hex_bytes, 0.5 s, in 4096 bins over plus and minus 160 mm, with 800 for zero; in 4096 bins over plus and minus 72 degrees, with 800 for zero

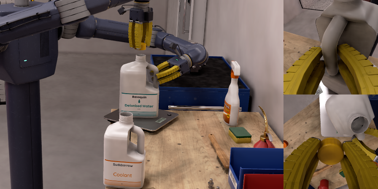R 8 414 1857, 0 100 0, 60 0 80, 37. L 79 567 1928, -81 34 -48, -51 0 86, 20. Camera 760, 1 32 95, 100 -4 0

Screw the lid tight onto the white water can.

9B4AA27A8800800800FFF800800800800800800FF4
